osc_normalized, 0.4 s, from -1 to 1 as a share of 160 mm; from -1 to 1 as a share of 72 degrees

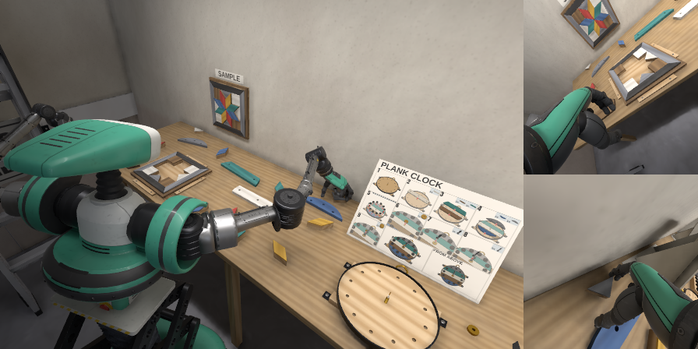R 627 -572 30, 1 0 -100, 13 -99 0, 85, tips 15 -3 125, 24 98 126, 7 97 125, -10 40 66, -21 39 60. L 398 415 187, 1 0 -100, -92 40 -1, 39, tips 15 -20 124, 24 -74 125, 6 -74 125, -10 -40 66, -22 -39 59. Base. Camera -338 -543 764, 79 24 -57, 31 -95 2

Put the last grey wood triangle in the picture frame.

[0.000, 0.000, 0.000, 0.000, 0.000, 0.000, -0.66, 0.000, -0.002, -0.003, 0.000, -0.010, 0.000, -0.002, -0.013, 0.000, 0.000, 0.000, 0.000, 0.001, -0.002, -0.002, 0.000, 0.000, 0.000, 0.000, 0.000, 0.000, 0.18, 0.000, 0.000, 0.000, 0.000, 0.000, 0.000, 0.000, 0.000, 0.000, 0.000, 0.000, 0.000, 0.000, 0.000, 0.000, 0.000, 0.000, 0.000]
